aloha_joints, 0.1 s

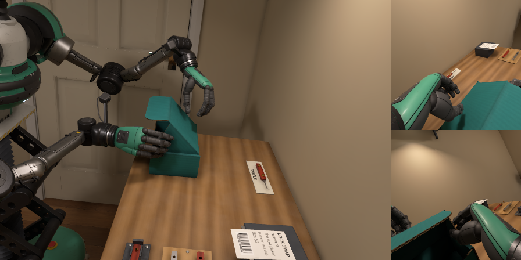R joints 51 44 -78 123 -42 -87 152, 539 -103 114, 90 34 -26, 42 -80 42, 0, tips 17 38 125, 21 58 127, 4 50 125, -13 47 121, -28 49 110. L joints 63 13 -27 85 49 -85 18, 610 19 160, -11 -35 -93, -91 41 -4, 24, tips 15 -28 124, 21 -67 125, 4 -67 126, -13 -67 122, -28 -69 109. Torso joints 229. Base. Camera 567 -893 532, 5 90 -43, 99 0 12
[1.092, 0.220, -0.469, 1.475, 0.858, -1.480, 0.311, 0.25, 0.015, -0.028, 0.124, 0.021, -0.067, 0.125, 0.004, -0.067, 0.126, -0.013, -0.067, 0.122, -0.028, -0.069, 0.109, 0.894, 0.771, -1.363, 2.140, -0.736, -1.525, 2.645, 0.00, 0.017, 0.038, 0.125, 0.021, 0.058, 0.127, 0.004, 0.050, 0.125, -0.013, 0.047, 0.121, -0.028, 0.049, 0.110, 0.229, 0.000, 0.000, 0.000]

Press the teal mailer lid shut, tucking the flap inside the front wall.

[1.183, 0.203, -0.507, 1.258, 1.039, -1.472, 0.061, 0.25, 0.016, -0.027, 0.125, 0.021, -0.067, 0.125, 0.004, -0.066, 0.125, -0.013, -0.066, 0.122, -0.027, -0.069, 0.109, 0.894, 0.772, -1.367, 2.135, -0.734, -1.516, 2.642, 0.00, 0.013, 0.044, 0.123, 0.021, 0.048, 0.124, 0.004, 0.049, 0.124, -0.013, 0.047, 0.121, -0.028, 0.050, 0.110, 0.230, 0.000, 0.000, 0.000]
